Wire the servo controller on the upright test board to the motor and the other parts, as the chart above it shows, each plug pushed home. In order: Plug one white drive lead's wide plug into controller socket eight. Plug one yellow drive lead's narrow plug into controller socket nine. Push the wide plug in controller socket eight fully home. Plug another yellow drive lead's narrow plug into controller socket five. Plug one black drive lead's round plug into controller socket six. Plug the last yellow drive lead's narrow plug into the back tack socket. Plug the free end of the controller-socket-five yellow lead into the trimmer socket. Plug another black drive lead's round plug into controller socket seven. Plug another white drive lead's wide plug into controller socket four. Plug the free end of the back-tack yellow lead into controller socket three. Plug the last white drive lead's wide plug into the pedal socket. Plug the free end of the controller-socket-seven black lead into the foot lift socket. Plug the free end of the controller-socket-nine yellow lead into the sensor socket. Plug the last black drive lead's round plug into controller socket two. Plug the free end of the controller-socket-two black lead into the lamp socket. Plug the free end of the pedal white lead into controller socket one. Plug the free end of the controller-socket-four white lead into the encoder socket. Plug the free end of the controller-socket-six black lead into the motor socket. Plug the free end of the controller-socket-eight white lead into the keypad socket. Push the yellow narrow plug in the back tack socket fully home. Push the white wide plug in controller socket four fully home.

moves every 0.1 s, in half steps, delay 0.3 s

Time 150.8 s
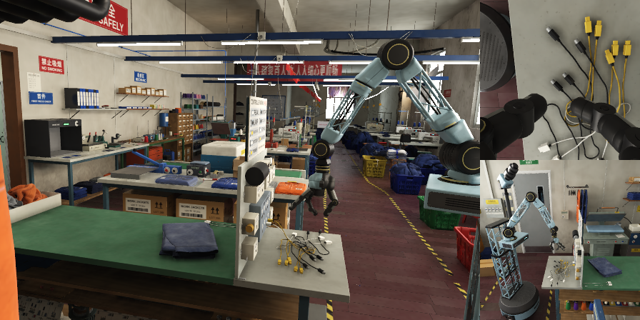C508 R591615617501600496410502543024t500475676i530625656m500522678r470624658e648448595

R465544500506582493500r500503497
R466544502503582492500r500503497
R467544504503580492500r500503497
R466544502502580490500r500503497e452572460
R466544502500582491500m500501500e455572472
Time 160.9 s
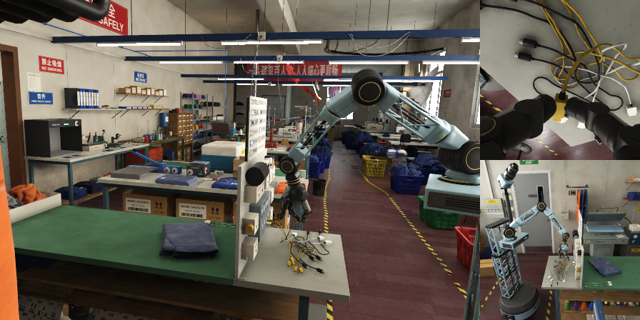C508 R577628644524596516427507568008t500484675i530603673m500515676r470594676e624476587

R500482535500420500500
R499482538500420500500
R500484539500418500500
R499484538500420500500
R493482540501422502500
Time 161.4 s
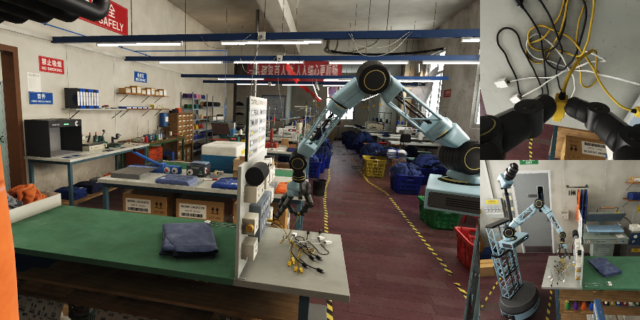C508 R576624654507596528400507499008t500484675i530603673m500515676r470594676e631466595

R487484541501426502500
R484486538500434500500
R481486537500440500500
R482488534500444500500e533490580
R482488534499446503500e530496574
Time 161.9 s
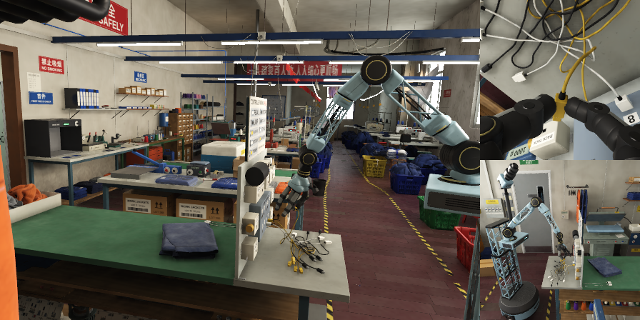C508 R573620664487596526425508434008t500484675i530603673m500515676r470594676e640458615

R481488532499446503500e530498574
R480488533500446500500e533504580
R472488536500446500500e531512585
R462488538498448501500e527518582
R458496529498464501500
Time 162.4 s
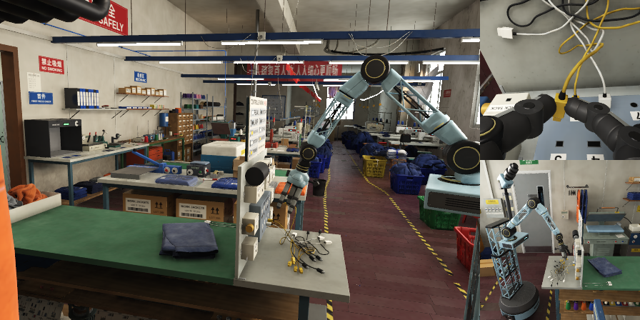C508 R567617672476596517468509406008t500484675i530603673m500515676r470594676e647457634

R459508520498482501500
R463520510
R475530507500498500500t500519492m500473487
R485526505t500513495i500503498m500480492r500498501
R493516503501500502500t500510496m500485494
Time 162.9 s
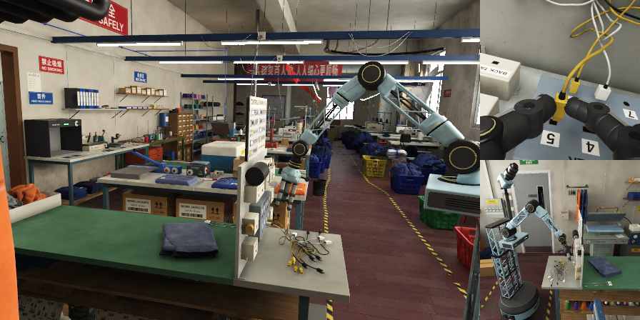C508 R558617679473596509495508400008t500484675i530603673m500515676r470594676e649462647

R498506501t500508497i500504498m500487495r500499500
Rr500501500
Ri500504497
hold
Ri500499500m500487495
